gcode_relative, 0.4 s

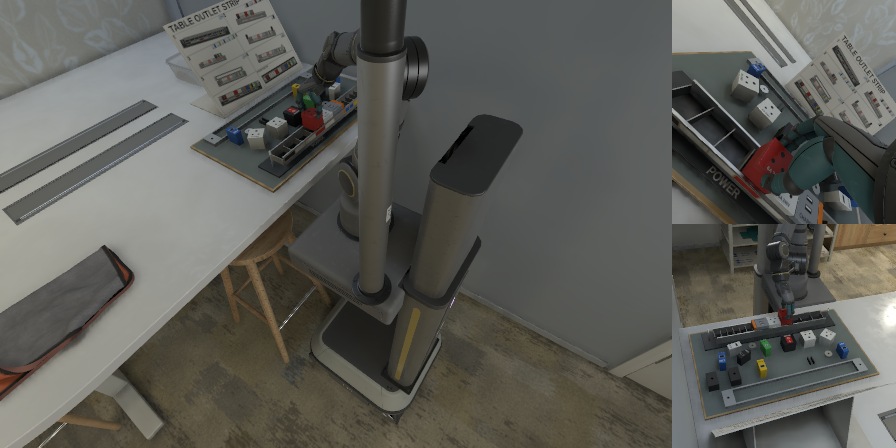R 347 -151 1090, 0 -1 -100, 100 1 0, 40, tips 13 13 104, 17 65 105, 4 65 105. Base. Camera -245 470 1607, 42 -48 -77, -80 -60 -6

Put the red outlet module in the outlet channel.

G91 G1 X0.2 Y0.0 Z-8.9 A0.0 B0.0 C0.0 S24.9
M100 (thumb) -1.0 0.1 0.0
